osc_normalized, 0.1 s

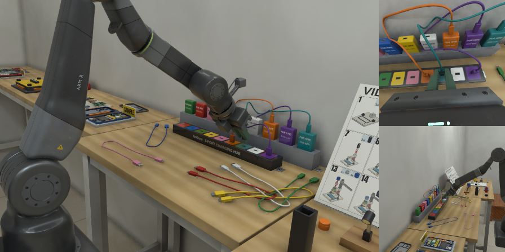R 637 -89 73, 70 0 -71, 1 -100 0, 15. Base. Camera -130 -672 385, 65 70 -29, 74 -67 4

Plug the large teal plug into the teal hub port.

[-0.002, -0.002, -0.023, 0.000, 0.000, 0.000, 1.00, 0.000, 0.000, 0.000]
